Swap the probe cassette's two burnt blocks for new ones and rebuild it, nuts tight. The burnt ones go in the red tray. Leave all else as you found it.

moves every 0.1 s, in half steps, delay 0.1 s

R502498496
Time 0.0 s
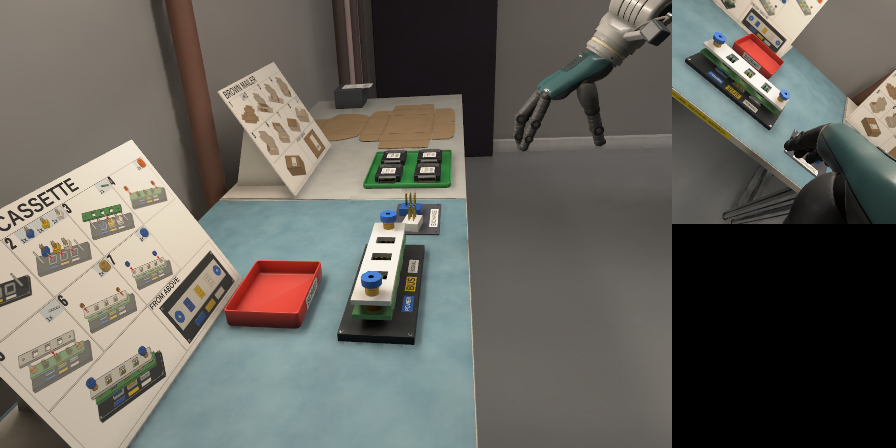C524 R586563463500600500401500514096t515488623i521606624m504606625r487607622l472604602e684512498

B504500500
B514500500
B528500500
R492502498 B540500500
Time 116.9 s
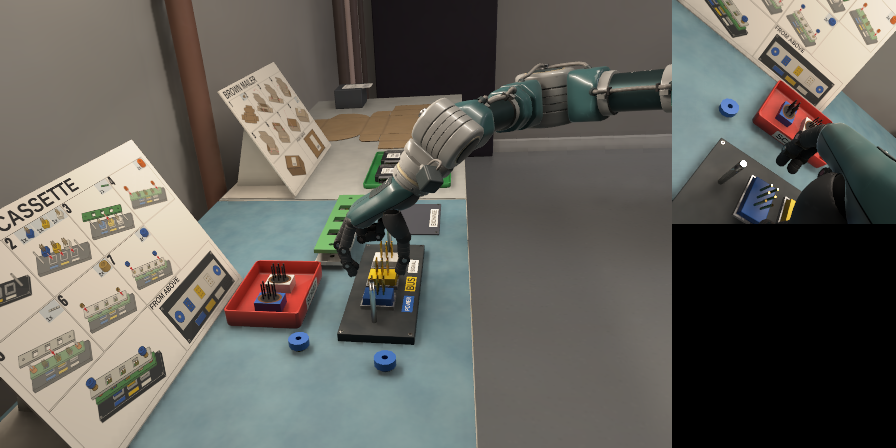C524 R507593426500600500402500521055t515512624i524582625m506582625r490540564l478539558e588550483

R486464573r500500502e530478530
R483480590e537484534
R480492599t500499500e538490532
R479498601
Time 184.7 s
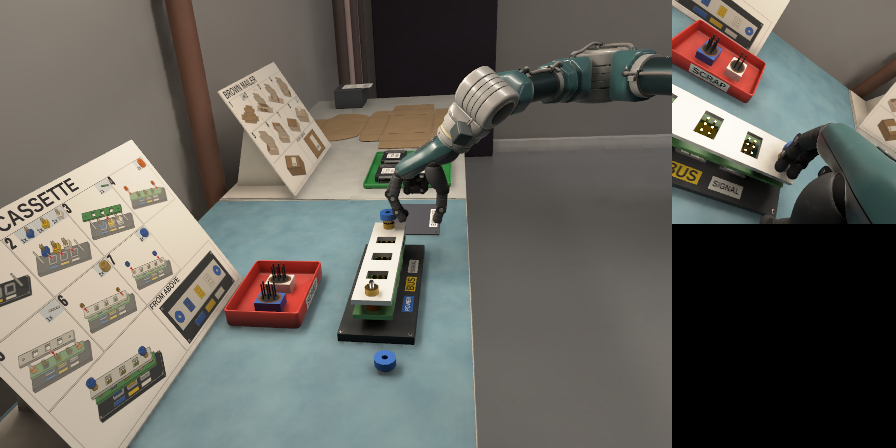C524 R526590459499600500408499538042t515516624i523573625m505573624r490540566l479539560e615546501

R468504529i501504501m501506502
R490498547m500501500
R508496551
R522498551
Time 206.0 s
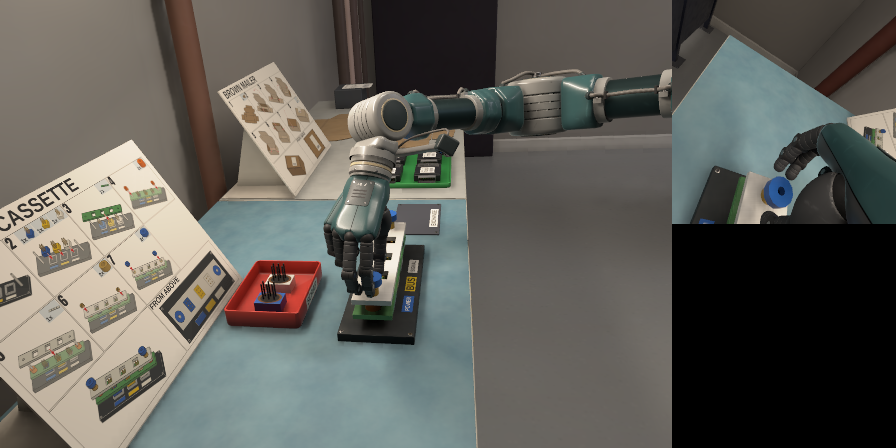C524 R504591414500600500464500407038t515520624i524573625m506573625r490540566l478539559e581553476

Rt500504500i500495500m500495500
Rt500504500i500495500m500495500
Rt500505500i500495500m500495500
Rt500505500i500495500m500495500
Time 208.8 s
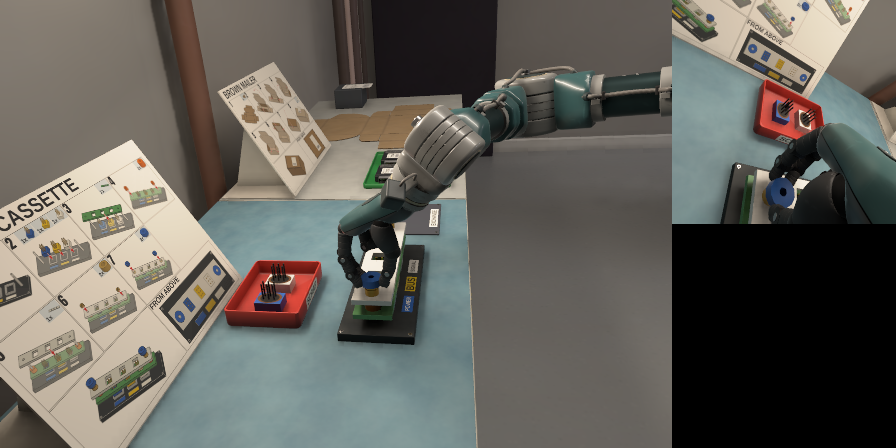C524 R504591414500600500416500554019t510528624i525560625m505565625r490543556l478542551e575549468

hold
R501498498500500500500
R501498498
Rt507512497i498495498m500493497
R501496498t501501500i500499500m500499500
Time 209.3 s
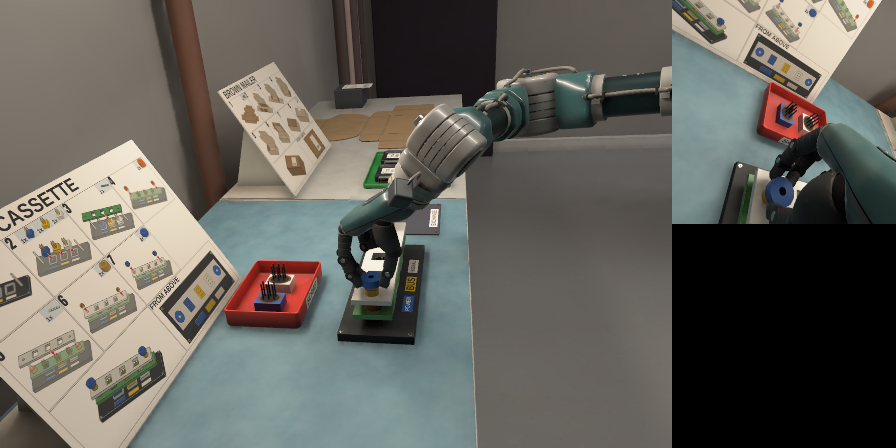C524 R504591414500600500412500547020t513528624i525561625m505564625r490543556l478542551e576550470

Rt500499500i500501500m500501500
Rt500499500i500502500m500502500
Rt501499500i500502500m500502500
Rt501499500i500502500m500503500
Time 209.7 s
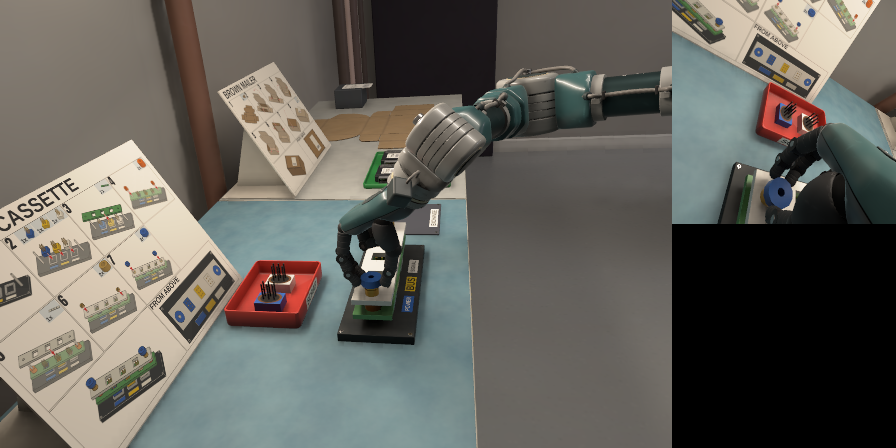C524 R504591414500600500412500548025t512525624i525564625m505566625r490543556l478542551e576549469

Rt501493500i500510500m500508500r500499502l500499501
Rt502493500i499511500m501507500r500499504l501498505
Rt501495500i499507500m501505500l500499504
R502498496t501499500i499502500r500498506l500499503
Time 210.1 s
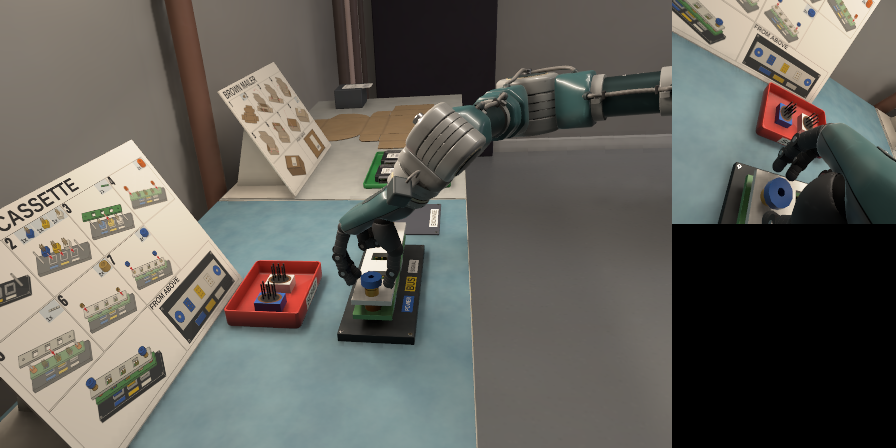C524 R504591414500600500412500548040t514519624i525574625m506573625r490542559l478540554e576549469

R503498495r500499505l501498503
Ri499500500r500499505l501498503
Rr500500502
Rr500500501l500500501
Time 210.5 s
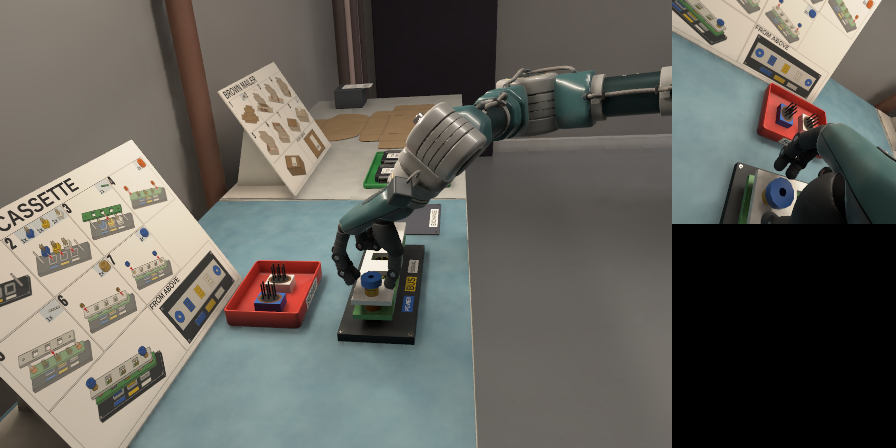C524 R504591413500600500412500547041t515519624i524575625m506574625r490540565l479538558e576549469

R501498498l500501501
R501490498r500500501
R503478499l500501501
R503462499
R502450501500498500500t500499500i500501500m500501500
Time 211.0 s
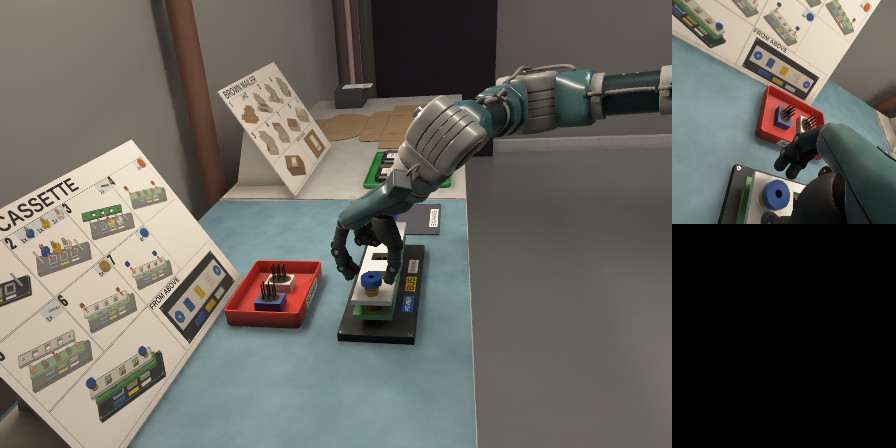C524 R504588413500600499412500547041t515519624i524575625m506574625r490540566l479539559e576548469

R503446513500484500500
R508450529500468500500e528472543
R513468546500450500500
R514486558500436500500
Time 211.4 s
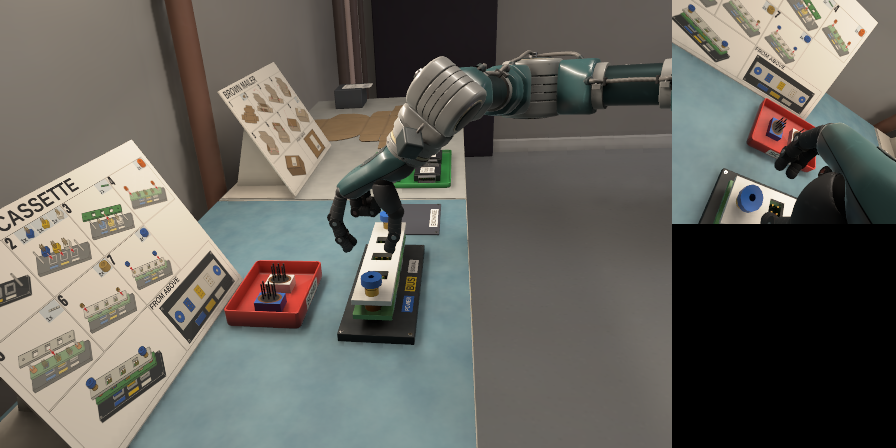C524 R505578418500600499406500533042t515518624i524575625m506575625r490540566l479539559e578544473

R514500563500428500500
R514500563500428500500
R514500563500428500500
R514500563500428500500
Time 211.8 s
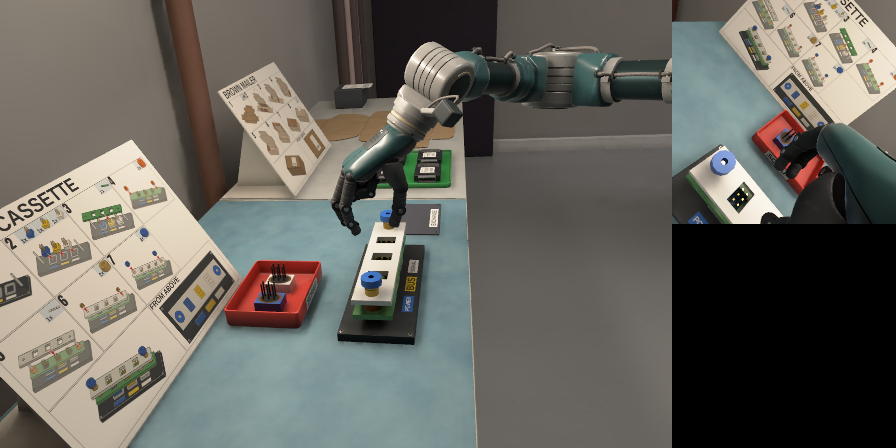C524 R508577431500600500401500484042t515518624i524575625m506575625r490540566l479539559e592544487

R514498563500428500500
R516498563500428500500
R514500563500426500500
R513500564500426500500e496500498
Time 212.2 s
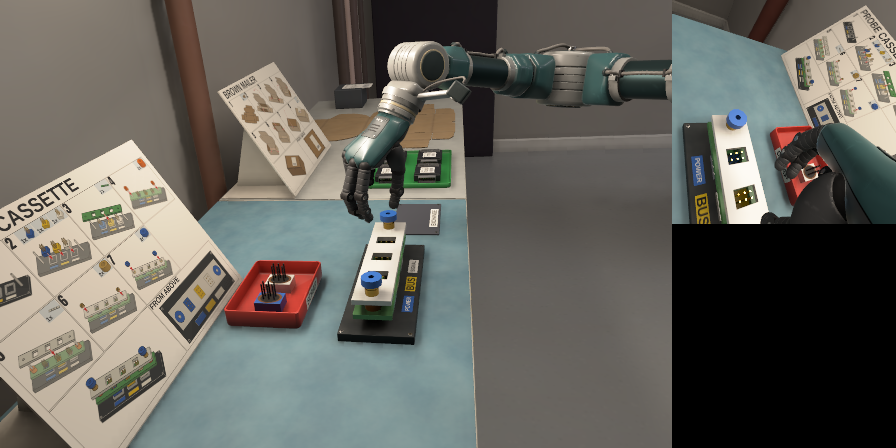C524 R511577445500600500422500437042t515518624i524575625m506575625r490540566l479539559e601546493

R514500563500426500500
R514498563500428500500
R515500561500428500500
R515504561500430500500
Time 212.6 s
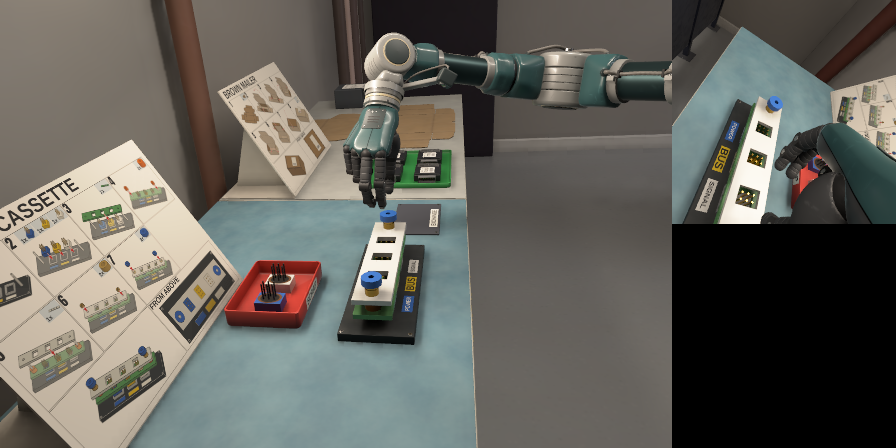C524 R513577458500600500464500407042t515518624i524575625m506575625r490540566l479539559e599546492

R512530544500446500500
R508556524501468498500
R505562509503486499500
R504544502
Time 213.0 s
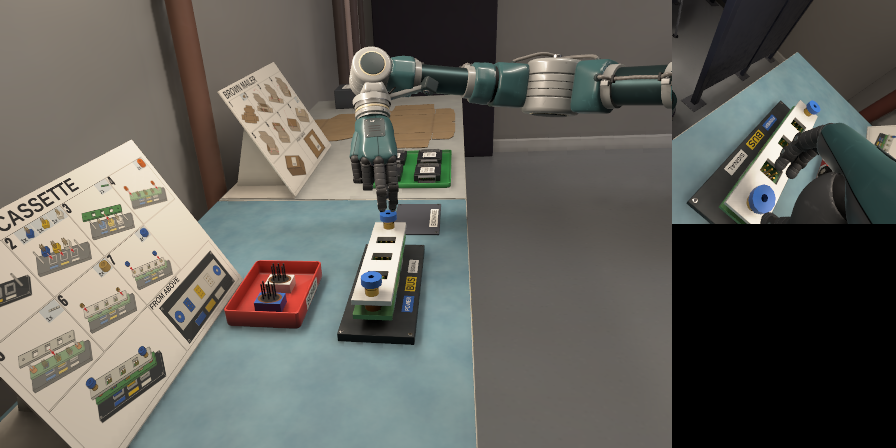C524 R515585467500600499496499400042t515518624i524575625m506575625r490540566l479539559e592547487

R504526497
R504516497t500502500i500499500m500498500
R502508496t500505500i500496500m500495500
hold
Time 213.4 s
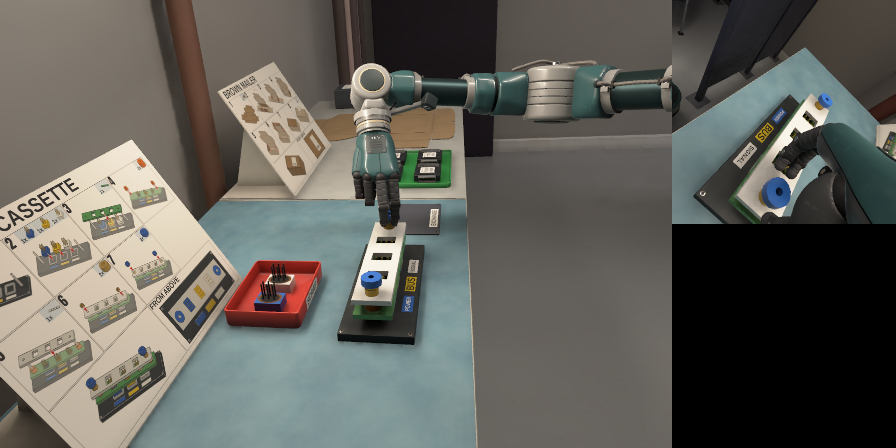C524 R515591467500600500496500400040t515519624i524575625m506574625r490540566l479539559e593550487

R501500498t500504500i500496500m500495500
Rt500504500i500496500m500495500
Ri500496500m500495500
R504498497t500504500i500496500m500495500
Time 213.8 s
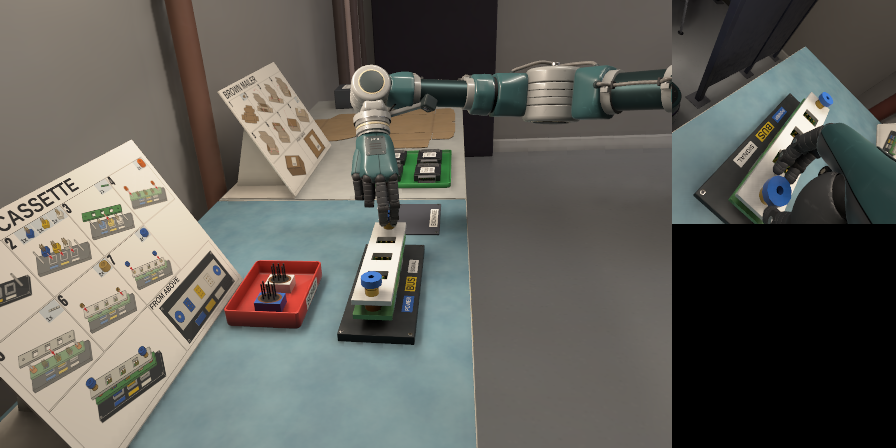C524 R515591467500600500496500400029t515524624i524569625m506567625r490540566l479539559e592551487

Rt500504500i500496500m500495500
Rt500499500i500496500m500498500
Ri500496500m500500499
Rt501505499i500499500m500497499
Rt501513498i499496499m500494498r500500498l500500499
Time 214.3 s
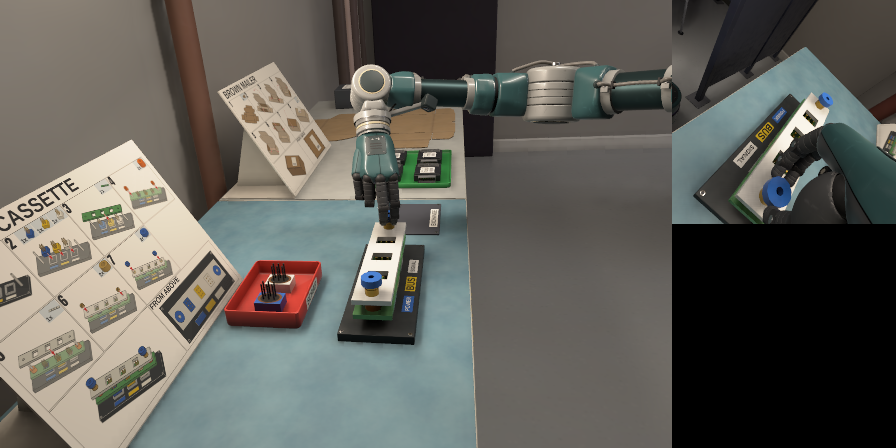C524 R515591467500600500496500400025t515525624i524565626m506564625r490540566l479539559e593551487

Rt501514497i499495498m500493498r500500497l501500497
Rt501515496i499494498m500492497
R503498499t501515496i499493498m500491497r500500497l501501497
Rr500500497
Rl500500498
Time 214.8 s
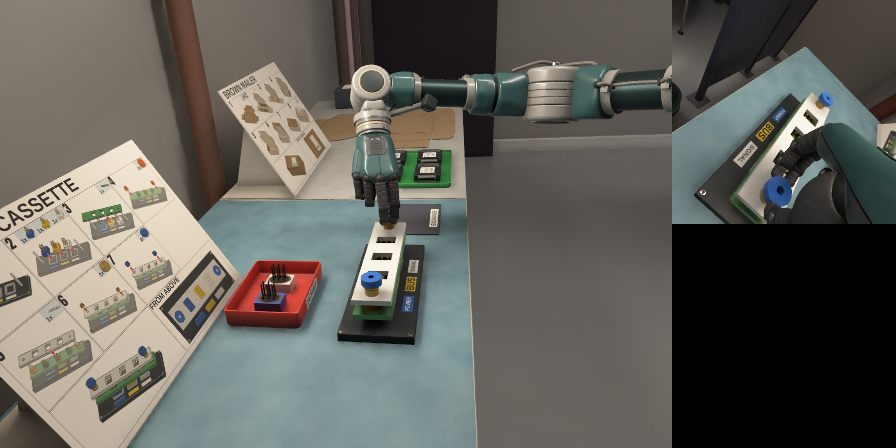C524 R515591467500600500496500400022t515527624i524564625m506564625r490540563l479540556e593551487

R503498499r500500497l500500498
hold
R503498499500512500500r500500497l500501498
R503498499500538500500e532498525
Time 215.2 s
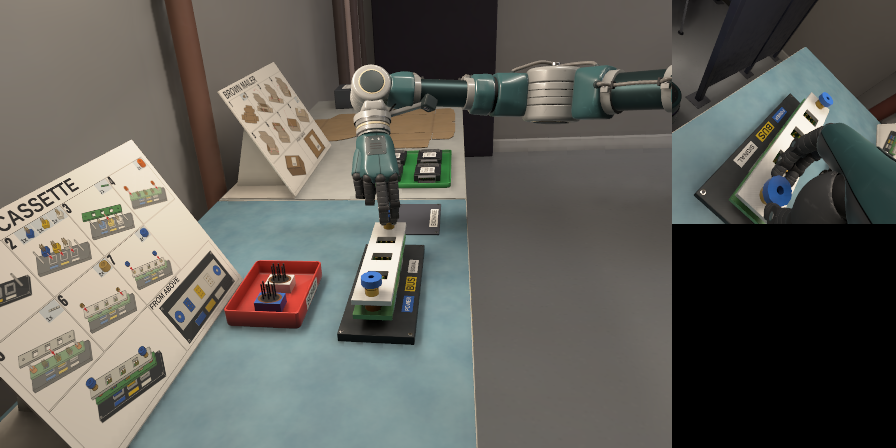C524 R515591467500600500496500400022t515527624i524564625m506564626r491540559l479540553e593551487

R503498499502562501500t501515496m499490496r499501498l500501498
R503498499502570501500t503517495i499492497m499489495
R501498498500572500500t505519494i498491497m500488494l500501499
R501498498500572500500t506520494m500487495r500502499
